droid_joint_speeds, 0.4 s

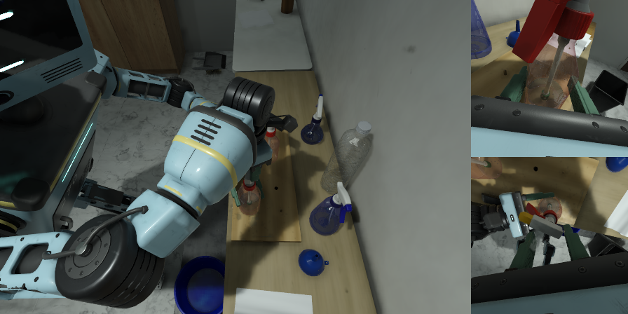R joints 138 7 -92 68 -75 96 35, 571 -8 227, 0 0 -100, 45 -89 0, 44. L joints 79 33 -62 97 -85 26 -41, 572 -11 67, 33 -91 -26, -94 -34 0, 63. Torso joints 324. Base. Camera 572 -330 720, -6 58 -81, 100 3 -5

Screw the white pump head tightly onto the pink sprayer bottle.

[-0.10, 0.01, 0.12, 0.02, -0.13, 0.06, -1.83, 0.60, 0.00, 0.00, 0.00, 0.00, 0.00, 0.00, 0.00, 0.48, 0.000, 0.000, 0.000, 0.000]
